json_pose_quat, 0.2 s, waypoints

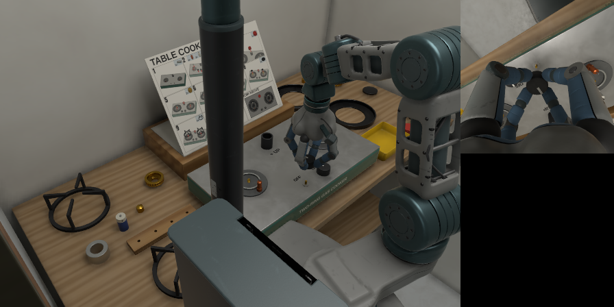R 307 283 166, -1 0 -100, -29 96 0, 29, tips 0 -24 155, 24 0 157, 0 24 157, -25 0 157. Base. Camera -338 -187 832, 49 60 -64, 76 -65 -2
{"arm": {"position": [0.307, 0.283, 0.166], "rotation": [0.003, 0.145, -0.989, -0.001], "gripper": 0.029, "thumb": [0.000, -0.024, 0.155], "index": [0.024, 0.000, 0.157], "middle": [0.000, 0.024, 0.157], "ring": [-0.025, 0.000, 0.157]}, "base": [0.000, 0.000, 0.000]}

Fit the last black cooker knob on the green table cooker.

{"arm": {"position": [0.308, 0.282, 0.161], "rotation": [0.000, 0.146, -0.989, 0.001], "gripper": 0.015, "thumb": [0.000, 0.009, 0.134], "index": [-0.026, 0.001, 0.113], "middle": [-0.001, -0.027, 0.112], "ring": [0.026, 0.001, 0.113]}}
